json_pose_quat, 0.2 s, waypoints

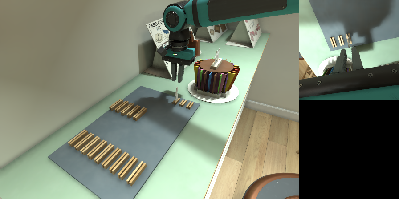R 629 -196 122, 0 0 -100, 97 -24 0, 14. Camera 502 420 462, 31 -76 -57, -94 -34 -5
{"arm": {"position": [0.629, -0.196, 0.122], "rotation": [0.000, -0.787, -0.617, 0.002], "gripper": 0.014}}

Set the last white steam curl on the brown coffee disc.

{"arm": {"position": [0.629, -0.197, 0.115], "rotation": [0.000, -0.782, -0.623, 0.001], "gripper": 0.015}}
